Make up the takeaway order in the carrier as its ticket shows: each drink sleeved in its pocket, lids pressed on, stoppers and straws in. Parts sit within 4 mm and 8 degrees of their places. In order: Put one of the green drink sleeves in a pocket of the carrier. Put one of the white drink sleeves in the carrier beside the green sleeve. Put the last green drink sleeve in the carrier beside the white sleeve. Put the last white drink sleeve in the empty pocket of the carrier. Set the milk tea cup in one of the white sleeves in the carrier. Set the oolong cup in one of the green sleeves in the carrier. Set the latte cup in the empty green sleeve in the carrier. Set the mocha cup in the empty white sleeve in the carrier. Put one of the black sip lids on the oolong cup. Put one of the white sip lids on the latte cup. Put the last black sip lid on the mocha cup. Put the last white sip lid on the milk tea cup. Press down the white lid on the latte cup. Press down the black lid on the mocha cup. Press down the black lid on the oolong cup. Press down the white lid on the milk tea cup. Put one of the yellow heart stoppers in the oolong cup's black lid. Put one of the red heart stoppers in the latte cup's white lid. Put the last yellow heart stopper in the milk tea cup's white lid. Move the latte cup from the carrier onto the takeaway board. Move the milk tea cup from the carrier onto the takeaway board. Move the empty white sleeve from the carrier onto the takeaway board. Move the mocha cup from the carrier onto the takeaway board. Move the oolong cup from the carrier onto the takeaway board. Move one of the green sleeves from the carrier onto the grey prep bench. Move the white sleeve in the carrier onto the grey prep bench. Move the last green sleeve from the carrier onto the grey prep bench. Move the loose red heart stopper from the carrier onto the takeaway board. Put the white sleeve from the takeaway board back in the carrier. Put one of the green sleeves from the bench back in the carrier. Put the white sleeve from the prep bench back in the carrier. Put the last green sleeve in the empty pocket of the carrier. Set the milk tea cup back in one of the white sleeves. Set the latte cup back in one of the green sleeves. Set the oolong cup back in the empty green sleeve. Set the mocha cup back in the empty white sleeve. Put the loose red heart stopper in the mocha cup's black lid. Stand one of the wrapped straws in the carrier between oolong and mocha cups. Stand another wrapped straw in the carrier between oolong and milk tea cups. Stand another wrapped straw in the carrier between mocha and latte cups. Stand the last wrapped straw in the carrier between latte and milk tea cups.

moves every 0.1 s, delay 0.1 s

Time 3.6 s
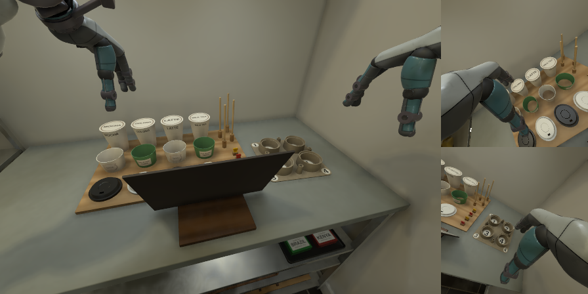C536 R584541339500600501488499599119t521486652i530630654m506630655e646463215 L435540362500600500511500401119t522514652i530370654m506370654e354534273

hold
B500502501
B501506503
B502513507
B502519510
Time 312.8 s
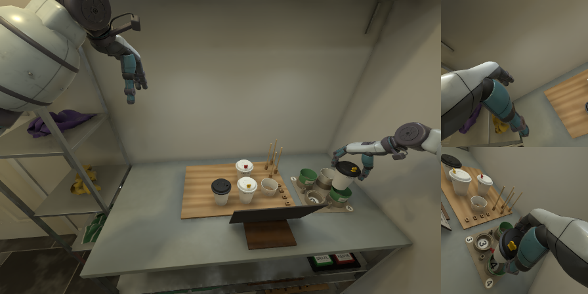C536 R639633393501600500444501583084t522506654i533612655m509609654e667553264 L432548394500600500511500401119t522514652i530370654m506370654e367559301

R447488512500499500500
R447490511
R448489512500499501500
R448489512t499508500e489498525
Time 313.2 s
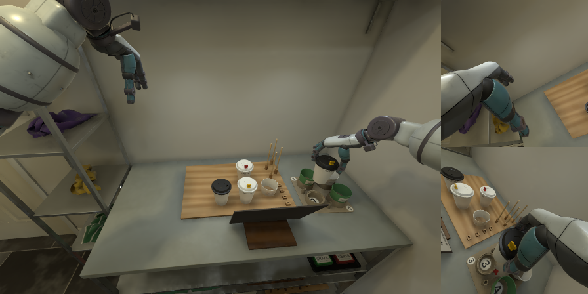C536 R616628398502600500443501582084t522506654i533612655m509609654e664553272 L432548394500600500511500401119t522514652i530370654m506370654e367559301

R447490512501498501500
R447489512
R447490511500499500500
R448489512500499500500
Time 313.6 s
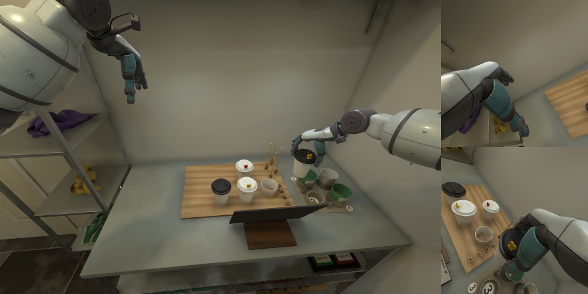C536 R593624403501600500441500581084t521506654i533612655m509609654e659553283 L432548394500600500511500401119t522514652i530370654m506370654e367559301

R448489512e481497530
R448490511500499500500e480495531
R447490512e478497531
R447493511500498500500e476499531
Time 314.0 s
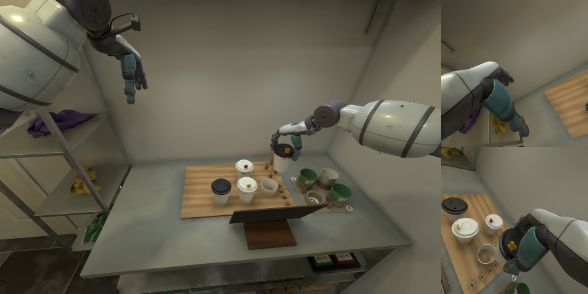C536 R570620409501600500440500580084t521506653i533612655m509609654e651552296 L432548394500600500511500401119t522514652i530370654m506370654e367559301

R447491513e474498530
R448495512e472499531
R447498511501499500500e470501531
R447500512e468501530
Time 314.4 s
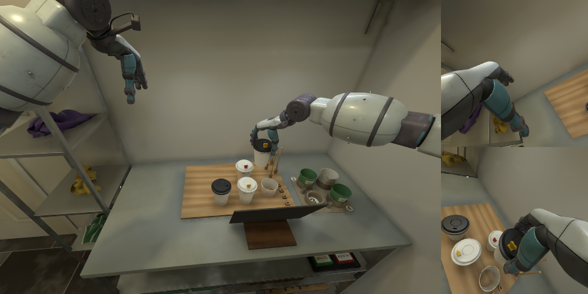C536 R549618414501600500439501579084t521506653i533612655m509609654e639552310 L432548394500600500511500401119t522514652i530370654m506370654e367559301

R447501513501499501500t501508500e466501529
R448508512e464504528
R450515510500499500500e463508527
R453521510e464511523
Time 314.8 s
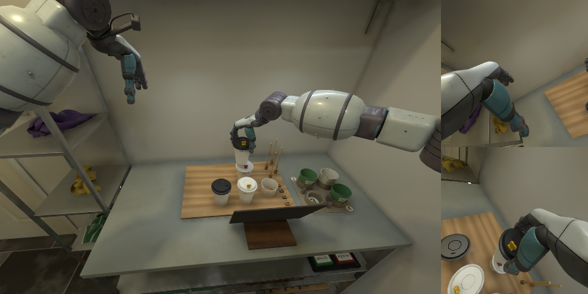C536 R523619420500600500438500578084t521506653i533612655m509609654e624553323 L432548394500600500511500401119t522514652i530370654m506370654e367559301

R458530510501499500500e466515520
R466538508501499501500e470519516
R476546505e476523511
R486547503e482523506
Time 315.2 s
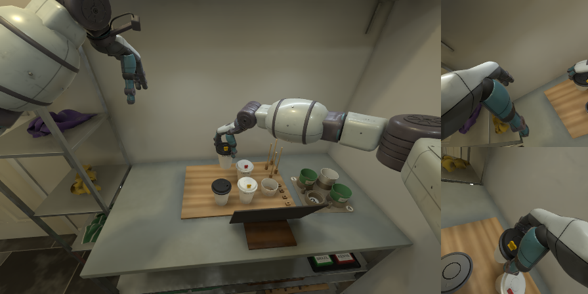C536 R505632424500600499436501577084t521506653i533612655m509609654e609559332 L432548394500600500511500401119t522514652i530370654m506370654e367559301

R494544501e487522502
R499536500e493518500
R500525499
R501514499
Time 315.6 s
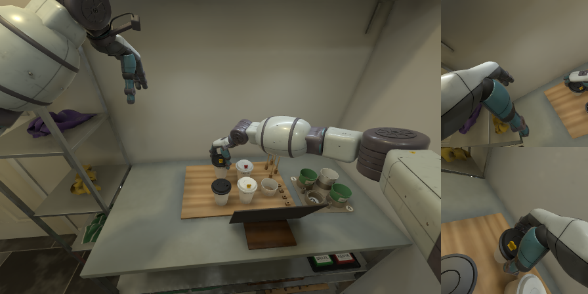C536 R500651425500600500436500577084t521506653i534612655m509609654e602568334 L432548394500600500511500401119t522514652i530370654m506370654e367559301

R501503501
hold
hold
hold
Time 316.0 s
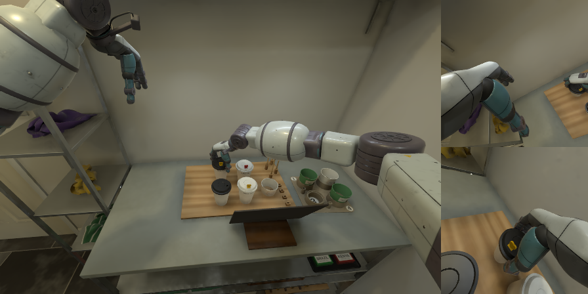C536 R500655425500600500436500577084t521506653i534612655m509609654e602570333 L432548394500600500511500401119t522514652i530370654m506370654e367559301

hold
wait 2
R500498499
hold
R500498499
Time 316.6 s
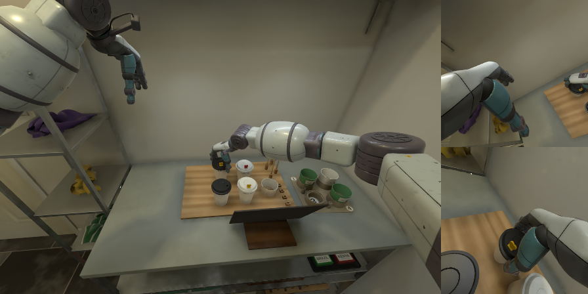C536 R500655425500600500436500577084t521506653i533612655m509609654e602570333 L432548394500600500511500401119t522514652i530370654m506370654e367559301

hold
hold
hold
R501503499499499500500
